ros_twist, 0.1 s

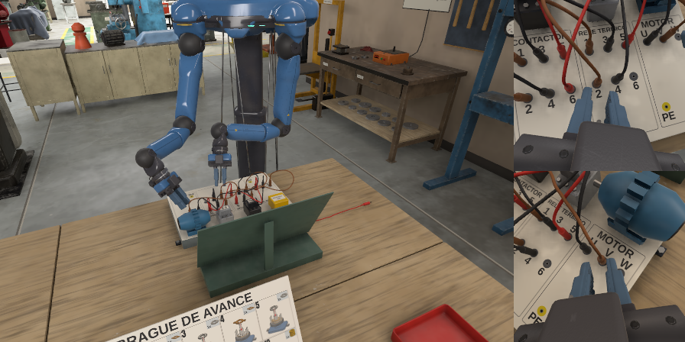R 597 -116 95, 12 61 -78, 98 -19 0, 20. L 441 -17 97, 59 12 -80, 22 -98 1, 21. Base. Camera 1542 363 846, -84 -17 -51, -19 98 -2

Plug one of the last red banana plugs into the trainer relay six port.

right_twist: {linear: {x: -0.072, y: -0.127, z: 0.134}, angular: {x: -0.15, y: 0.06, z: 0.06}}
right_gripper: {position: 0.020}
left_twist: {linear: {x: -0.155, y: -0.099, z: 0.128}, angular: {x: -0.27, y: 0.49, z: -0.82}}
left_gripper: {position: 0.021}
cmd_vel: {linear: {x: 0.000, y: 0.000}, angular: {z: 0.00}}
